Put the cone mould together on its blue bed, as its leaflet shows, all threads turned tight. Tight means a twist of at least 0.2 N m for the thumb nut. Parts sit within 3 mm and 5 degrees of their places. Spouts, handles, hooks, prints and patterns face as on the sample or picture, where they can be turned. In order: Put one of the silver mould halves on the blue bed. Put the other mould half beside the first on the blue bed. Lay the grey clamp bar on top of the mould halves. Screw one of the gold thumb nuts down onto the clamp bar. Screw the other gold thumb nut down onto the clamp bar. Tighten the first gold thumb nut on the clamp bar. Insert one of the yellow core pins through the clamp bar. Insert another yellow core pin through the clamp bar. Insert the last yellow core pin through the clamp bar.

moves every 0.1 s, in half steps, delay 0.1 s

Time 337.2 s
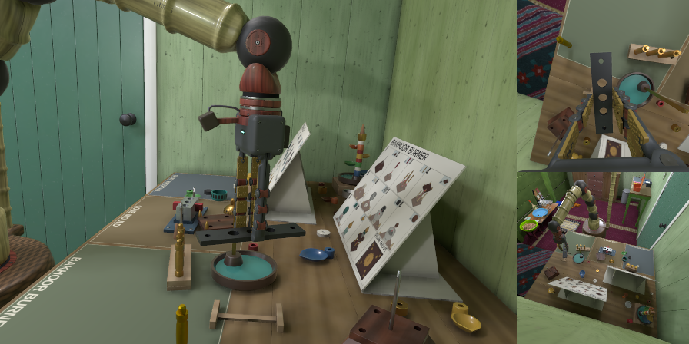C513 R501551387500600500462500593040e402455409

R465430578500472500500
R461440585500470500500
R459454591500470500500
R456466594503472500500
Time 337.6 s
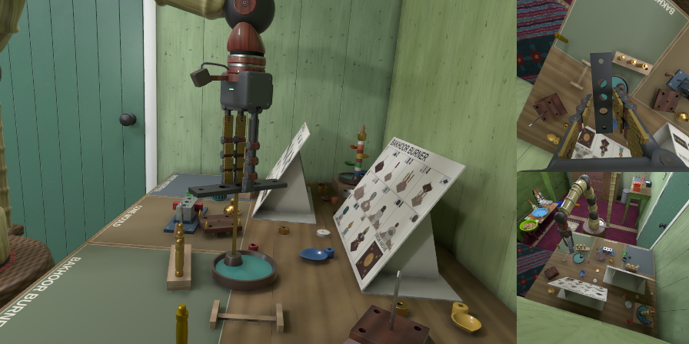C513 R493535405500600499441501581040e389448418

R455480596502472501500
R454490597502472501500
R455500599502470501500
R455506596503470500500
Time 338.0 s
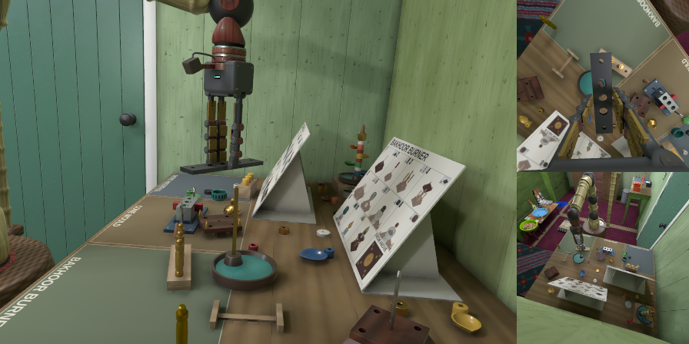C513 R484533426500600499426500567040e380445423

R455512596503472500500
R455518593502472501500
R456524594502472501500
R458528593502472501500
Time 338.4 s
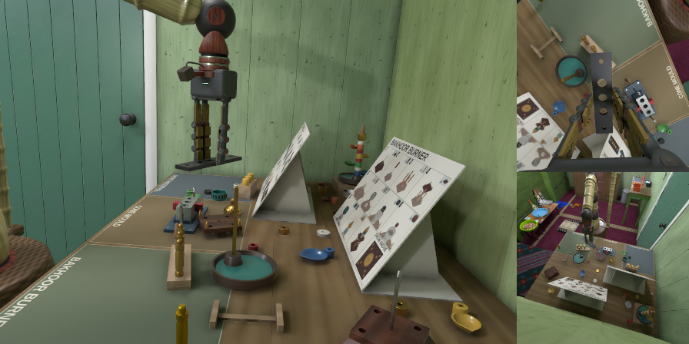C513 R476536444500600499414500552040e375444426

R458532590502472501500
R456534589503470500500
R457538587503470500500
R459544586502472501500
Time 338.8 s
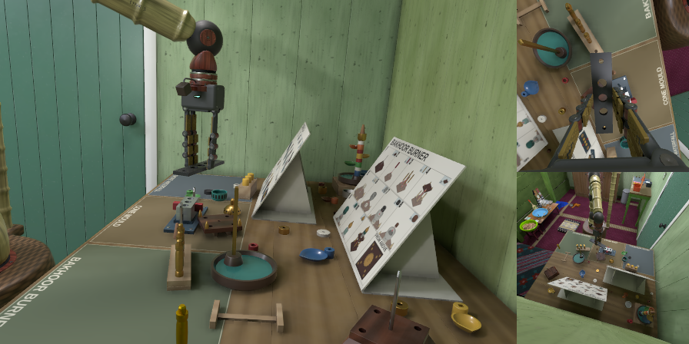C513 R468544463500600499405500532040e373445430

R461550583502472501500
R464554577503474500500
R467554566503480500500
R474550552501486498500
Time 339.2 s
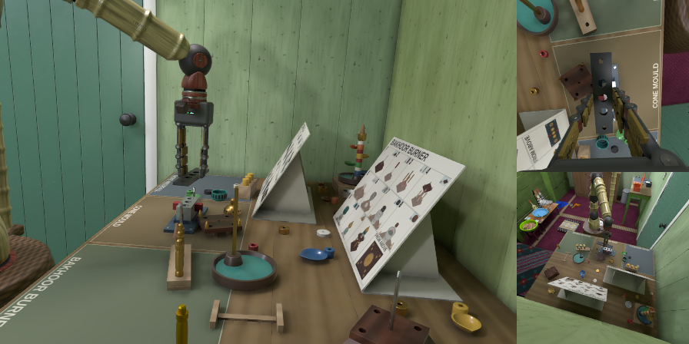C513 R459557483500600499401500510040e375447436

R484540531500492500500e522506524
R491528513
R497512503
R497502497
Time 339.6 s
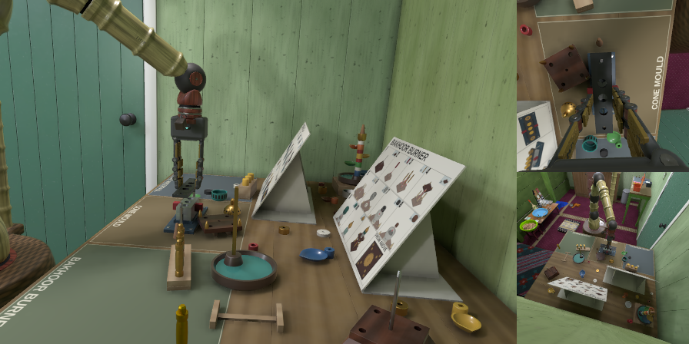C513 R456566490500600499400500505040e378448440

hold
R498494499
hold
hold
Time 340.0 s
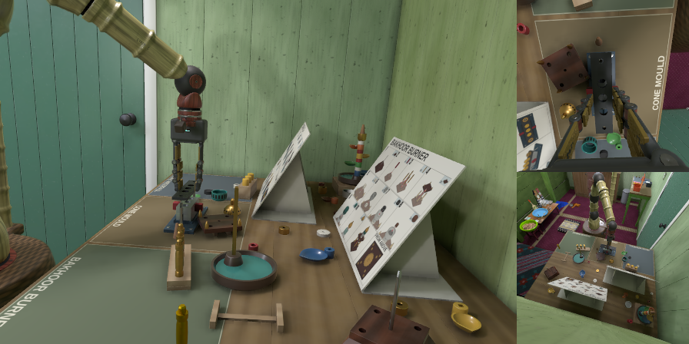C513 R456566489500600500400500505040e378448440

hold
hold
R498492496
hold
R498492496
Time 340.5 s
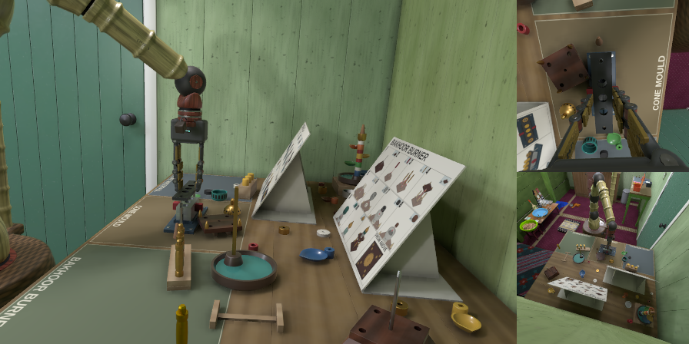C513 R456566489500600500400500505040e378448440

hold
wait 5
R497496497
R497498497
R497502497501498498500
